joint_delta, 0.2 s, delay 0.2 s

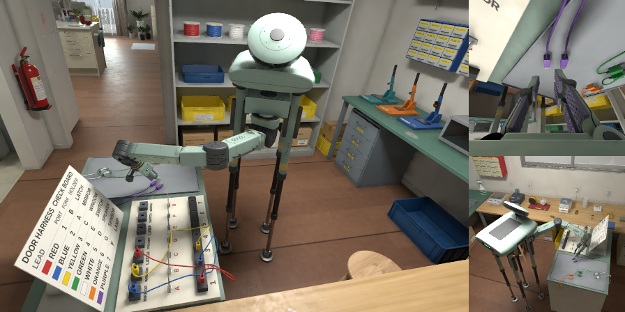R joints 23 98 98 72 49 98 -66, 438 -470 84, -49 24 -84, -47 -88 1, 27. Torso joints 614. Base. Camera 1381 -20 861, -84 -8 -54, -14 99 7

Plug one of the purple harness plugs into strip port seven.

R497493504504501488491500 B500500500
